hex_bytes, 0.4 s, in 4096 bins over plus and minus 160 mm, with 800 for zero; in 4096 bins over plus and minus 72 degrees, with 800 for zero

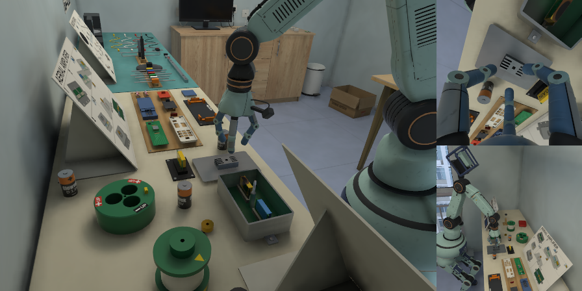R 63 385 668, -1 100 0, -94 -1 -35, 50, tips 0 -32 146, 29 17 147, -29 17 147. Base. Camera 1287, 3 51 86, 100 -6 0

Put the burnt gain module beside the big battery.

B99888670800800800A48800800800800800800800800800800800800
